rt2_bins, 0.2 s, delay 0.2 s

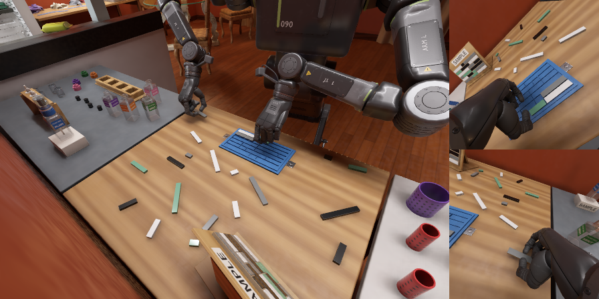R 216 -310 22, -1 37 -93, 94 -31 -13, 3, tips 18 33 106, 19 58 108, 7 44 65, -10 42 57, -22 41 52. L 275 -19 33, -9 4 -99, -95 28 10, 10, tips 18 -29 106, 18 -64 108, 7 -43 74, -10 -41 66, -21 -39 60. Base. Camera 809 127 490, -64 -37 -67, -45 89 -6

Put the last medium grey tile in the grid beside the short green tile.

0 157 160 129 127 130 130 255 128 128 128 128 128 128 128 128 128 128 128 128 128 128 128 158 156 128 127 130 86 229 128 128 128 128 128 128 128 128 128 128 128 128 128 128 128 128 128 128
